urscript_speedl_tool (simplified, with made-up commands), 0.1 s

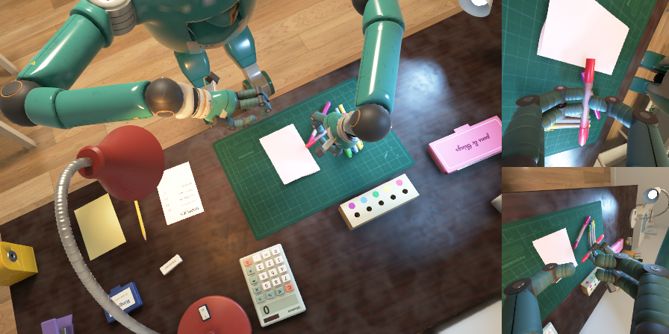R -58 708 398, 73 66 17, 65 -75 15, 26, tips 0 -22 129, 12 21 130, -12 21 130. L 88 813 388, -30 89 34, -58 -45 67, 4, tips 0 12 128, 12 -8 130, -12 -9 130. Base. Camera 1619, -11 93 35, 99 11 0

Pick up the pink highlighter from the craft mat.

right: speedl(in_tool([0.007, -0.019, 0.063, 0.00, 0.00, 0.00]), a=5)
right: rq_move(202)
right: set_thumb([0.000, 0.000, 0.000])
right: set_index([0.000, 0.000, 0.000])
right: set_middle([0.000, 0.000, 0.000])
left: speedl(in_tool([0.102, 0.049, 0.024, -0.35, 0.78, -1.32]), a=5)
left: rq_move(255)
left: set_thumb([0.000, 0.000, 0.000])
left: set_index([0.000, 0.000, 0.000])
left: set_middle([0.000, 0.000, 0.000])
set_base([0.000, 0.000, 0.00])
